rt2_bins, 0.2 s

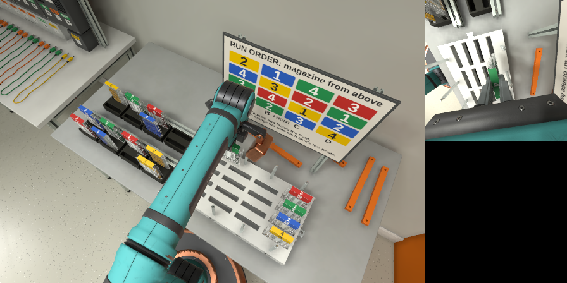R 476 79 191, 0 1 -100, 100 7 0, 13. Base. Camera 154 -116 905, 37 31 -88, 59 -81 -3

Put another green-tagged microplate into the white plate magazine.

0 129 90 126 128 128 128 254 128 128 128
